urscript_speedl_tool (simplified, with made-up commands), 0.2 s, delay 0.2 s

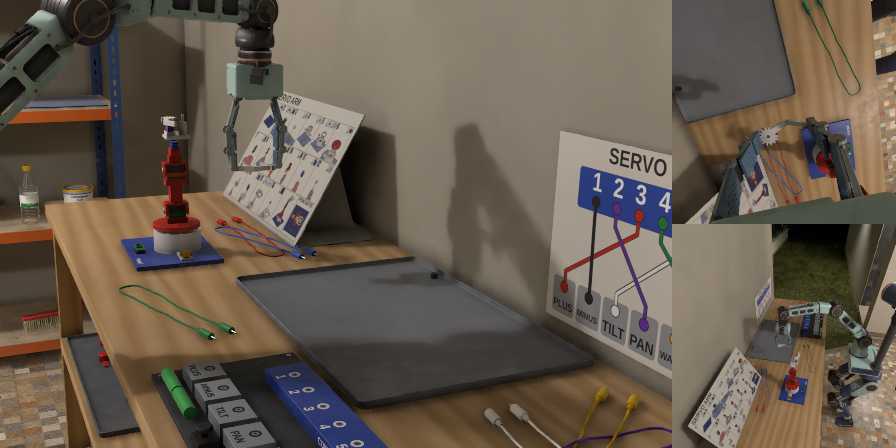R -152 304 1643, -1 100 -1, -92 -1 -40, 78. Base. Camera 540, 0 25 97, 100 -1 0

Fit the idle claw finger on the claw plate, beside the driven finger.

speedl(in_tool([-0.118, 0.030, -0.093, 0.01, 0.00, -1.32]), a=5)
rq_move(128)
set_base([0.000, 0.000, 0.00])
